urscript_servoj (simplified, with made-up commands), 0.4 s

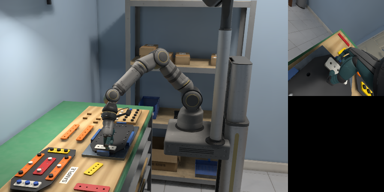R joints -6 35 40 96 14 34 -64, 386 369 41, -2 0 -100, 0 100 0, 23, tips 14 14 91, 14 64 92, 5 36 60. Torso joints 496. Base. Camera 73 1431 608, 15 -94 -30, -99 -16 1
servoj([-0.1088, 0.6163, 0.6971, 1.6711, 0.2529, 0.5940, -1.1203])
rq_move(182)
set_thumb([0.014, 0.014, 0.091])
set_index([0.014, 0.064, 0.092])
set_middle([0.005, 0.036, 0.060])
set_torso([0.496])
set_base([0.000, 0.000, 0.0000])

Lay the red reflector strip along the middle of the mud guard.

servoj([-0.2402, 0.6952, 0.6291, 1.4536, 0.1863, 0.6867, -1.0228])
rq_move(176)
set_thumb([0.013, 0.013, 0.090])
set_index([0.013, 0.066, 0.091])
set_middle([0.005, 0.036, 0.061])
set_base([0.000, 0.000, 0.0001])
